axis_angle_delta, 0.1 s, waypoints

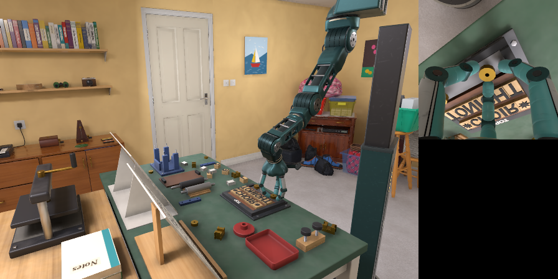R 176 394 37, 0 0 -100, -10 99 0, 31, tips 0 -24 153, 22 13 153, -19 11 152. Base. Camera -231 1276 526, 62 -74 -26, -77 -64 -3

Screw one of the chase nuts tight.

position: 0.0 0.0 -0.1; rotation: 0.00 -0.02 1.00 27.5; gripper: 3.3; thumb: 0.0 0.0 0.0; index: -0.1 0.0 -0.1; middle: -0.3 0.1 0.0
base: 0.0 0.0 0.0
